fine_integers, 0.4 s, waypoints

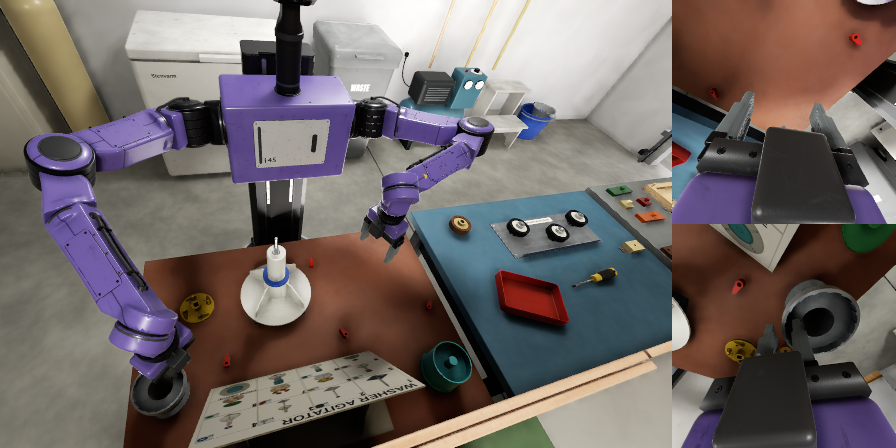R 569 -322 107, 0 0 -100, 70 -71 0, 24. L 405 183 182, 1 0 -100, -91 -42 -1, 81. Base. Camera 816 -153 829, -59 29 -75, 28 95 15
56885,-32159,10705,29025,11926,-13,2401,40450,18295,18236,-26452,16907,-144,8134,0,0,0

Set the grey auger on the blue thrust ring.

56873,-32153,10714,29031,11924,-8,1,40448,18299,18237,-26453,16907,-144,8134,-1,0,4
